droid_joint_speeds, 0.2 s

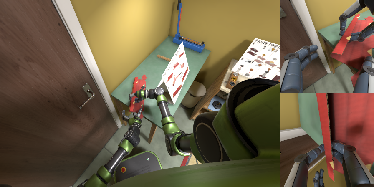R joints 11 3 82 81 -74 87, 556 -123 845, 30 57 -76, -34 -68 -65, 0, tips 0 -11 144, 12 3 144, -12 3 145. L joints -55 -10 92 -46 -27 144, 464 -66 851, 92 16 -35, 6 -96 -26, 117, tips 0 101 129, 12 -33 147, -12 -33 147. Torso joints 668. Base. Head -20 57. Camera 94 -24 1660, 51 -19 -84, -34 -94 0

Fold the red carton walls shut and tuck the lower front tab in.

[0.00, 0.00, 0.00, 0.00, 0.00, 0.00, 1.00, 0.000, 0.000, 0.000, 0.000, 0.000, 0.000, 0.000, 0.000, 0.000, 0.00, 0.00, 0.00, 0.00, 0.00, 0.00, 0.19, 0.000, 0.021, -0.019, 0.000, 0.000, 0.000, 0.000, 0.000, 0.000, 0.000, 0.000, 0.000, 0.00, 0.00, 0.00]
